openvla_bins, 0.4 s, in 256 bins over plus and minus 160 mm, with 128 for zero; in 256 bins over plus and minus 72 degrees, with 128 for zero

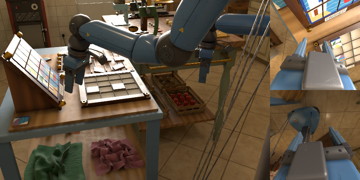R 295 -63 1112, 1 89 46, 36 -43 82, 94. L -220 -18 938, -23 81 54, 36 -44 82, 56. Base. Camera 1399, -1 -89 -46

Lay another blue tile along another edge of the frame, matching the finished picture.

128 128 128 128 128 128 255 68 108 59 128 170 150 153 128 128 128
